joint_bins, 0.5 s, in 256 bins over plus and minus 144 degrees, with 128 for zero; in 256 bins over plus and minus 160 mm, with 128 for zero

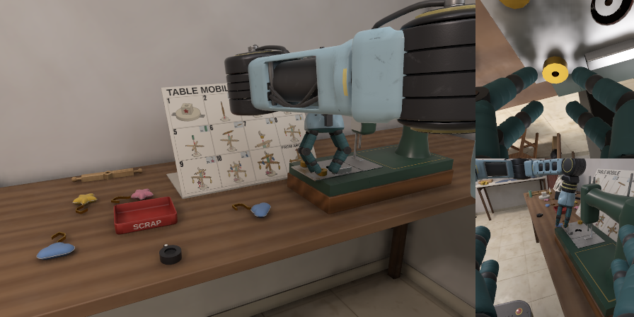R joints -7 44 39 102 -45 100 -147, 369 -337 265, 19 98 -7, 98 -20 -9, 112, tips 19 -66 131, 19 66 131, -19 66 131, -19 -66 131. L joints 83 22 -85 79 93 -102 130, 472 93 100, -24 8 -97, -30 -95 0, 30, tips 19 23 131, 19 -23 131, -19 -19 130, -19 19 130. Torso joints 614. Camera -162 516 370, 90 -31 -31, -33 -94 -2

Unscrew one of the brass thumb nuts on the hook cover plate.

128 128 128 128 128 128 128 255 128 128 128 128 128 128 128 128 128 128 128 128 131 129 124 136 119 131 79 66 128 128 128 128 128 128 128 127 128 128 129 128 128
